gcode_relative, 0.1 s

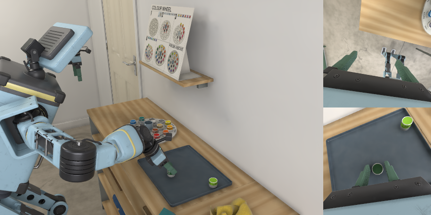R 542 -416 40, 58 -9 -81, -15 -99 0, 42. L 348 346 264, 0 0 -100, 0 -100 0, 110. Base. Camera 100 -1290 717, 39 83 -39, 90 -44 -4

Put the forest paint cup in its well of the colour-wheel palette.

T1 G91 G1 X-0.9 Y-0.3 Z-0.3
